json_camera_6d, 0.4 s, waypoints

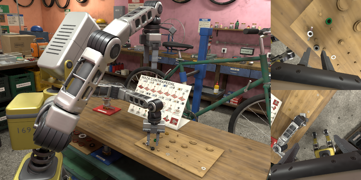R 59 -111 891, -3 95 31, 21 31 -93, 110. L 91 276 1135, -4 95 30, 100 6 -6, 33. Base. Camera 661, 3 -95 -31
{"right": {"position": [0.059, -0.111, 0.891], "rotation": [0.977, -0.036, 0.211, 0.212, 0.306, -0.928], "gripper": 0.110}, "left": {"position": [0.091, 0.276, 1.135], "rotation": [0.073, -0.299, 0.952, 0.997, 0.057, -0.058], "gripper": 0.033}, "base": [0.000, 0.000, 0.000]}

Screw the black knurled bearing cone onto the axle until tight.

{"right": {"position": [0.059, -0.111, 0.890], "rotation": [0.977, -0.036, 0.211, 0.212, 0.306, -0.928], "gripper": 0.110}, "left": {"position": [0.091, 0.276, 1.136], "rotation": [0.783, -0.163, 0.601, 0.622, 0.254, -0.741], "gripper": 0.033}, "base": [0.000, 0.000, 0.000]}
